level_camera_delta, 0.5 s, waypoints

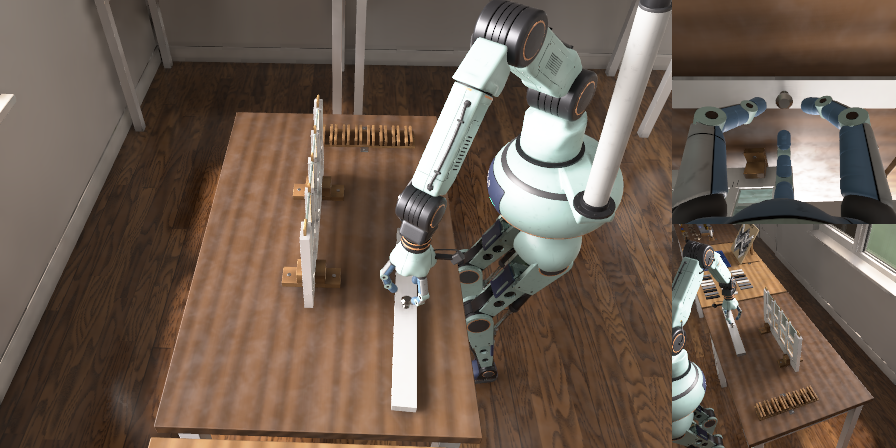R 158 1010 766, 0 100 0, -58 0 -81, 46, tips 0 -31 146, 27 16 146, -27 15 147. Base. Camera 1097, 0 72 69, 100 0 0

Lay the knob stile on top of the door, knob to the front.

R498550500499499501501t500499500i500500500m500500500 B500500500
